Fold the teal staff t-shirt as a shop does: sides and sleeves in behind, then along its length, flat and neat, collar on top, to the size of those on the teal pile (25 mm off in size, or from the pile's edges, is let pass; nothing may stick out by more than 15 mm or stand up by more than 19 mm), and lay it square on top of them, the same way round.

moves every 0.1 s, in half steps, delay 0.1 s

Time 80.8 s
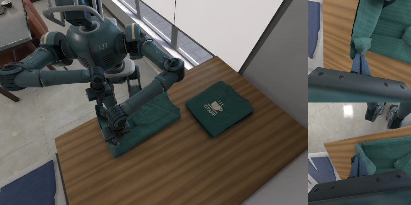C559 R416671356472595484581532549003e359599347 L446671305473595484582531549003e514616363

R500500500 L502500500 B481538500
B481538500
B482537500
B483535500
B483534500
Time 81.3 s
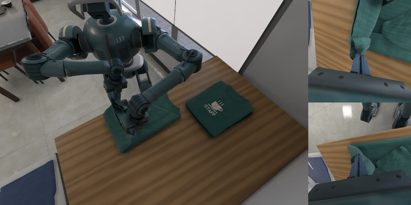C559 R436671368472595484581532549003e379599359 L466671317473595484581532549003e534616375

B484532500
B486529500
B487526500
B489522500
B491519500
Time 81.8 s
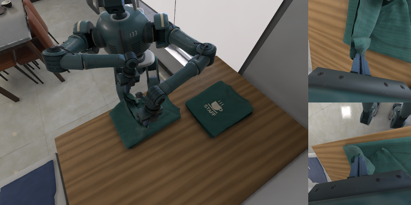C559 R451671377472595484581532549003e395599368 L481671326473595484581531549003e550616384

B493515500
B495510500
B497505500
hold
hold
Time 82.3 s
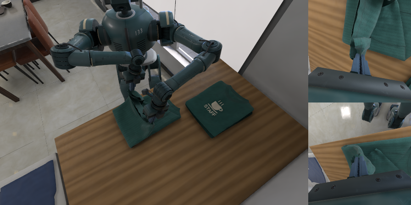C559 R457671380472595484581532549003e402599372 L487671329473595484581531549003e557616388

hold
hold
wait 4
R500502500 L500502500
R502512502498500502500 L502510502498500502500
R506522502 L506522504498500504500
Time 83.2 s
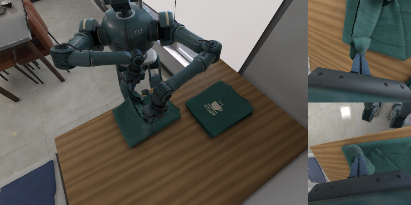C559 R457671380472595484581532549003e402599372 L486672329473595484581532549003e557616388

R508526503498500504500 L508526505498500506500
R506526502496500504500 L506526502496500506500
R506526504496500504500 L506526502496500504500
R506524504 L506524504498500504500
R504516500498500502500 L504514500
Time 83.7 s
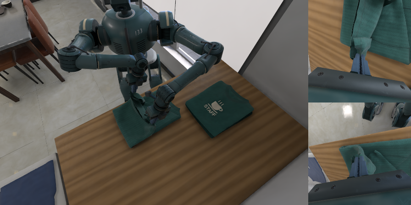C559 R459678381469593481580536548003e407602371 L488679330469593481580536548003e560620390

R500506500 L502506500
hold
hold
hold
hold
B498503500
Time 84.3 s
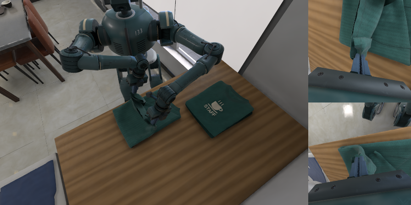C559 R459680381468593481580537547003e408603371 L488680330468593481580537548003e561622391

B495510500
B491518500
B488525500
B486529500
B485531500
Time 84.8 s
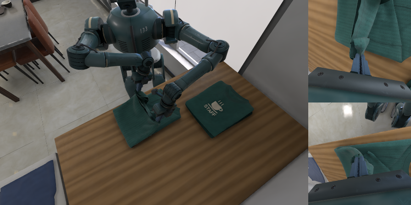C559 R467680386468593481580537547003e415603375 L497680335468593481580537548003e568622394

B486529500
B488525500
B491519500
B494511500
hold
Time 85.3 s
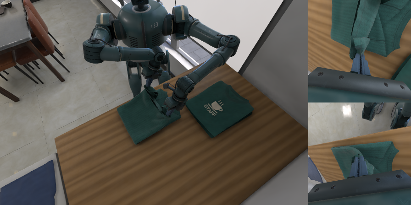C559 R480680393468593481580537547003e429603383 L510680342468593481580537548003e582622402

hold
hold
hold
hold
hold
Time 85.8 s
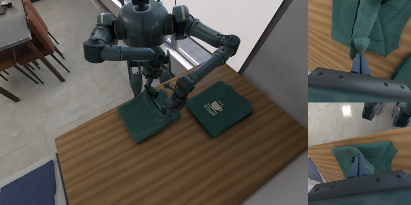C559 R480680393468593481580537547003e430603383 L510680342468593481580537548003e582622403

hold
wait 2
R508512505498500502500 L508512505498500502500
R515524509498500506500 L513524509496500506500
R519530511497500508500 L517530511495500508500
R517530511496500506500 L519530511495500508500
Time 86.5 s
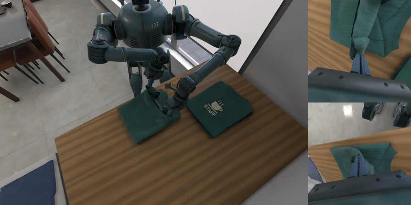C559 R482683394466592480579540547003e433605384 L512683344466592479579540547003e585623405

R517530511496500506500 L517530511498500506500
R517530511496500506500 L517530511498500506500
R517530511495500508500 L517530511495500508500
R517528509495498508500 L517528511495500508500
R519528509495498508500 L517528511495500508500
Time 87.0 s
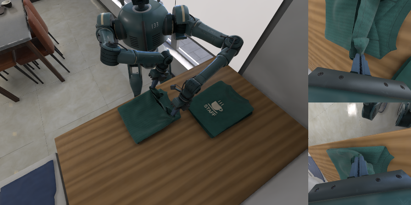C559 R487691397460588476576547545003e445610385 L516691347460588476576547545003e591629410

R517528509496500506500 L519530509495498508500
R517530509496500506500 L519530509495500508500
R517530509495500508500 L515528509495500508500
R515528509495500508500e535536512 L515528509495500508500
R515526511495500508500e524542508 L515526509495500508500
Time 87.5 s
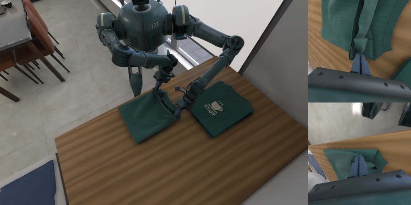C559 R492699400454584472572554543003e456616388 L521699349454584473572554543003e596634417

R510516507e514528505 L510518507
Re502512500
hold
hold
hold
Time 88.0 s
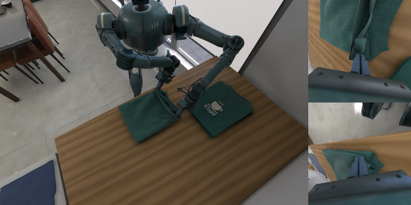C559 R493702401452583471571556542003e459622389 L523702351452583472571556542003e598636419

hold
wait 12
R502504504 L504504504498500502500
R506508506500500502500 L508506507
R507508508e508526503 L509508509
R507508508498500502500e502534500 L509508511
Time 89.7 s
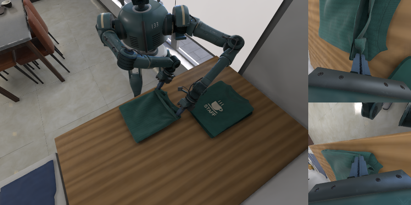C559 R494703402451582471571557542003e460623390 L524703351451582471571557542003e599636420

R505508508498502502500e500536500 L509510511498500502500e504504506
R505508508e498534500 L509508511
Re498520500 L506502504
L502502502
hold
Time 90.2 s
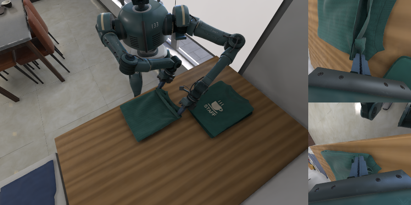C559 R495705403450582471570558541003e460631390 L526705354450581470570558541003e600636423

hold
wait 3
R502500502500498502510 L502498500500498500510
R504500502500498502514e502512502 L502498500500498500513
R506498504500498500500e498512500 L504498502
R504498502e498510500 L504498502
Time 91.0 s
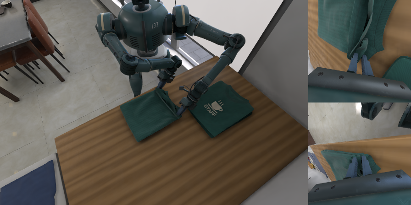C559 R496704404450581470569558542017e460632390 L526705354451581470570558542016e600636423

R504498502e498510500 L504498502
R506498502e502510502 L504498502
R512498507502500498500e504520504 L512498507502500500500
R519498511502500496500e500530504 L519498511502500496500
R523498514505500492500e500530504 L525498514505500492500
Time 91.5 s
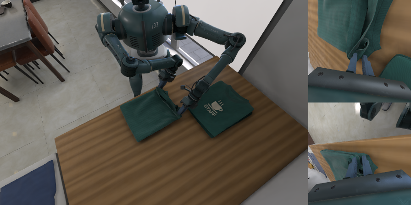C559 R498704405451582471570557543017e460636390 L528704355451582470570558543016e601635425

R527496516505500490500e500522504 L525498516507500490500
R527494516507500486500 L527494518509500487500
R527488518509500485504 L527488516509502483504
R523476514511500481500e487482489 L523478514511500481500
R519466509513500479512e479464483 L519466511513500479510
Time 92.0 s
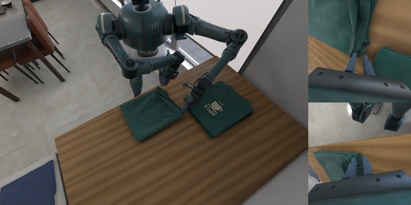C559 R505702409461589476576546546021e460640391 L535702359461589476576546546020e603632427

R510454505516500475500e463464476 L510454507516500475500
R500450502516500473511 L500450500516500473511
R490452495516500473500 L488454493516500473500
R485458491516500475500 L483460491516500475500
R489476491509500485500 L488476495511500485500
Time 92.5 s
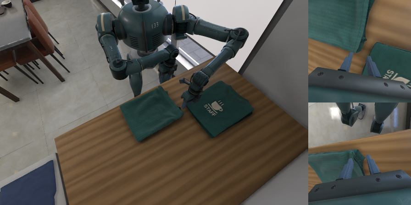C559 R506689410484598490584520551040e448633385 L536690360483598489584520551040e598625419

L496492498
R502500502
hold
hold
hold
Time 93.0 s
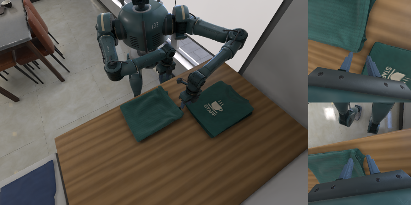C559 R505687409488599492585514551040e443633383 L535688359487599493585515551040e595622415

hold
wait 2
R494502494500516498500
R489504489500530496500
R487506487500534496500 L500500500500500498500
R487506487500534496500
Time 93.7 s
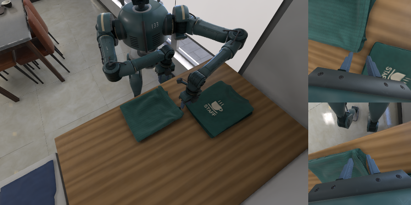C559 R503688408489599494591513539040e440634382 L535688359487599493585515551040e595623415

R487506487500534496500
R487506487498534494500
R487506487498534496500
R487506487498534496500
R487504487500534496500
